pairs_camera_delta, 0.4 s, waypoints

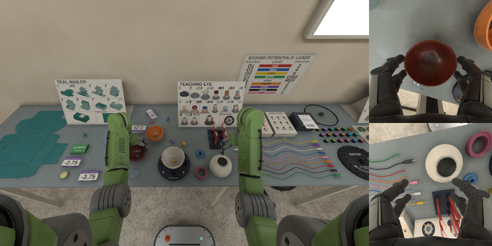R 249 143 743, 0 64 77, -99 -10 8, 88, tips 18 -52 147, 18 52 147, -18 52 147, -18 -52 147. L -279 156 814, 0 64 77, 92 -30 24, 107, tips 19 63 147, 18 -61 148, -18 -61 148, -18 61 148. Base. Head 0 50. Camera 788, 0 -64 -77

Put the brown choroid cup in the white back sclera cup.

R: position x=+0 y=+0 z=+0 grip=+1 thumb thumb_x=+0 thumb_y=+0 thumb_z=+0 index index_x=+0 index_y=+1 index_z=+0 middle middle_x=+0 middle_y=+0 middle_z=+0 ring ring_x=+0 ring_y=+0 ring_z=+0 | L: position x=+0 y=+0 z=+0 grip=-22 thumb thumb_x=+0 thumb_y=-8 thumb_z=+1 index index_x=+0 index_y=+15 index_z=+1 middle middle_x=+0 middle_y=+14 middle_z=+1 ring ring_x=+0 ring_y=-15 ring_z=+1 | base forward=+0 left=+0 turn_left=+0.0 | head pan=-0.1 tilt=+0.0
